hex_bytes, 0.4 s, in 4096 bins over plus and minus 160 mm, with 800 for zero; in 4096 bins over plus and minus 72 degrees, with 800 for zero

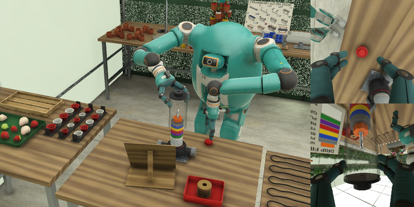R 101 698 1278, 48 52 -71, 82 1 57, 72, tips 0 -46 146, 12 43 147, -12 43 147. L 267 903 1347, 0 100 0, -3 0 -100, 70, tips 0 44 146, 12 -42 147, -12 -43 147. Base. Camera 975, 0 49 87, 100 -1 0

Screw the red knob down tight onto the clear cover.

A0B8079328008008008B6800800800800800800800800800800800800800800800718800800800800800800800800800800800800
